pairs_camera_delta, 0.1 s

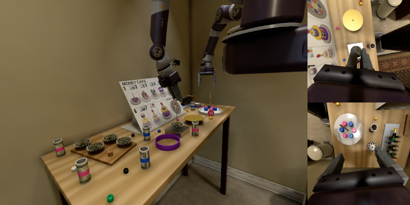R 393 -136 1022, -6 100 1, -85 -6 52, 94. L 110 -27 644, 44 81 40, 51 14 -85, 15. Base. Camera 1097, -7 -98 -21

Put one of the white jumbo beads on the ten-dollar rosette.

R: position x=+0 y=+0 z=+0 | L: position x=+0 y=+4 z=+1 grip=-4 | base forward=+0 left=+0 turn_left=+0.0
